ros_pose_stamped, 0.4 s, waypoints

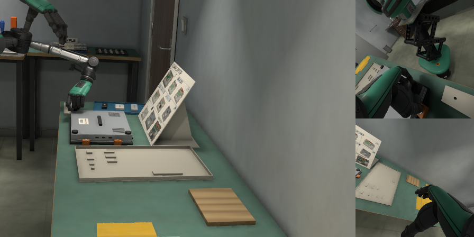R 438 -195 443, 0 0 -100, 100 0 0, 96, tips 15 -12 123, 21 106 124, 4 106 125, -13 107 122, -28 104 102. L 373 463 41, 0 1 -100, 36 93 1, 17, tips 16 -25 107, 17 -69 108, 6 -45 63, -10 -42 57, -22 -41 52. Base. Camera 906 -1664 658, -4 96 -27, 99 6 8
right_pose: {position: {x: 0.4384, y: -0.1954, z: 0.4428}, orientation: {x: 0.707, y: 0.707, z: -0.001, w: 0.000}}
right_gripper: {position: 0.0960}
right_thumb: {thumb_x: 0.0150, thumb_y: -0.0120, thumb_z: 0.1231}
right_index: {index_x: 0.0211, index_y: 0.1056, index_z: 0.1242}
right_middle: {middle_x: 0.0039, middle_y: 0.1063, middle_z: 0.1253}
right_ring: {ring_x: -0.0125, ring_y: 0.1067, ring_z: 0.1216}
right_little: {little_x: -0.0281, little_y: 0.1044, little_z: 0.1022}
left_pose: {position: {x: 0.3728, y: 0.4630, z: 0.0408}, orientation: {x: -0.185, y: -0.983, z: -0.003, w: 0.001}}
left_gripper: {position: 0.0172}
left_thumb: {thumb_x: 0.0164, thumb_y: -0.0246, thumb_z: 0.1067}
left_index: {index_x: 0.0169, index_y: -0.0688, index_z: 0.1082}
left_middle: {middle_x: 0.0064, middle_y: -0.0447, middle_z: 0.0634}
left_ring: {ring_x: -0.0102, ring_y: -0.0424, ring_z: 0.0567}
left_little: {little_x: -0.0222, little_y: -0.0407, little_z: 0.0518}
base: {forward: 0.0000, left: 0.0000, turn_left: 0.000}

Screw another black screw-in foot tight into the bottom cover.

right_pose: {position: {x: 0.4382, y: -0.1957, z: 0.4428}, orientation: {x: 0.707, y: 0.707, z: 0.000, w: 0.000}}
left_pose: {position: {x: 0.3723, y: 0.4654, z: 0.0412}, orientation: {x: 0.291, y: -0.957, z: -0.003, w: -0.001}}
left_gripper: {position: 0.0161}
left_thumb: {thumb_x: 0.0164, thumb_y: -0.0256, thumb_z: 0.1067}
left_index: {index_x: 0.0163, index_y: -0.0686, index_z: 0.1083}
left_middle: {middle_x: 0.0064, middle_y: -0.0436, middle_z: 0.0732}
left_ring: {ring_x: -0.0102, ring_y: -0.0393, ring_z: 0.0636}
left_little: {little_x: -0.0212, little_y: -0.0394, little_z: 0.0586}
base: {forward: -0.0001, left: -0.0001, turn_left: 0.000}
